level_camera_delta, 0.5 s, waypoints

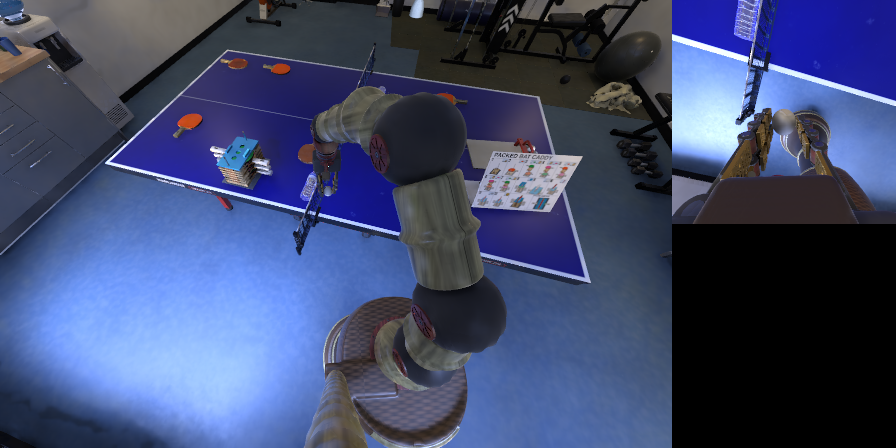R -31 695 549, -1 100 0, 100 1 4, 36. Base. Head -3 60. Camera 1038, 0 87 49, 100 0 0

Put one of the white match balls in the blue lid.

R500500500500500500499 B550640465
